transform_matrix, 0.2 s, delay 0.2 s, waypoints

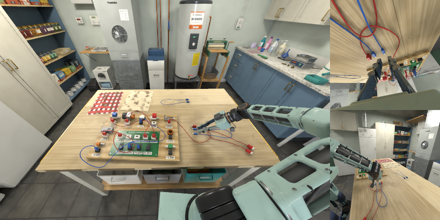R 481 -74 70, 10 66 -74, -99 15 0, 23. Base. Camera 3 140 674, 73 5 -68, 6 -100 0
matrix: -0.108 -0.989 0.097 0.481 -0.733 0.145 0.665 -0.074 -0.672 0.000 -0.741 0.070; gripper: 0.023
base: 0.000 0.000 0.000

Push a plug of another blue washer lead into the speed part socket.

matrix: -0.057 -0.997 0.051 0.482 -0.739 0.076 0.670 -0.070 -0.672 0.000 -0.741 0.034
